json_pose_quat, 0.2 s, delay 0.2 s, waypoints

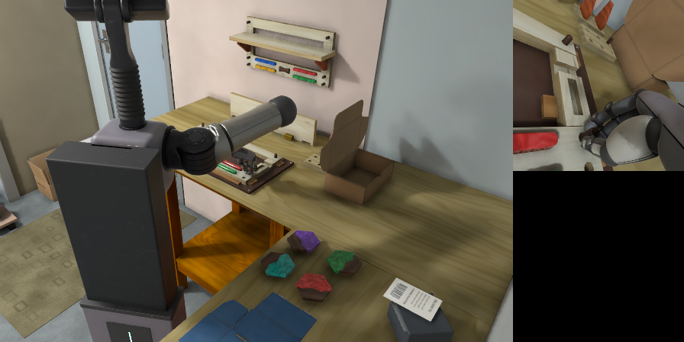R 431 -222 925, 8 -7 -99, 25 -96 9, 0, tips 12 35 103, 19 51 106, 4 40 104, -9 36 47. Base. Camera -839 -465 1728, 84 14 -53, 17 -99 1
{"arm": {"position": [0.431, -0.222, 0.925], "rotation": [0.040, 0.990, 0.127, 0.036], "gripper": 0.000, "thumb": [0.012, 0.035, 0.103], "index": [0.019, 0.051, 0.106], "middle": [0.004, 0.040, 0.104], "ring": [-0.009, 0.036, 0.047]}, "base": [0.000, 0.000, 0.000]}

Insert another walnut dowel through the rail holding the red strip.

{"arm": {"position": [0.429, -0.224, 0.918], "rotation": [0.036, 0.991, 0.128, 0.024], "thumb": [0.016, 0.054, 0.094], "index": [0.017, 0.035, 0.100], "middle": [0.004, 0.032, 0.099]}}
